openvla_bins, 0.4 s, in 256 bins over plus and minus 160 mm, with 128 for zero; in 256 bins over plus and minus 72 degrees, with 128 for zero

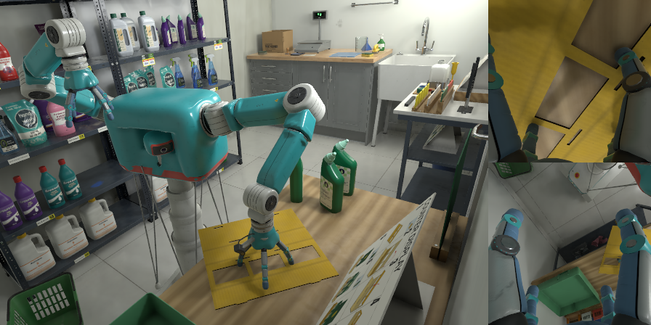R -429 -134 893, 8 89 44, 91 12 -40, 126, tips 0 -73 123, 72 0 123, 0 72 123, -72 0 123. L 59 282 898, 8 89 44, -100 6 8, 126, tips 0 71 123, 96 0 108, 0 -72 123, -93 0 112. Base. Camera 666, -8 -89 -44

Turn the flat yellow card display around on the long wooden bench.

128 128 128 128 128 128 255 128 128 128 128 128 128 128 128 128 128 128 128 107 133 120 130 152 140 254 128 128 128 128 128 128 128 129 128 128 128 128 128 128 128
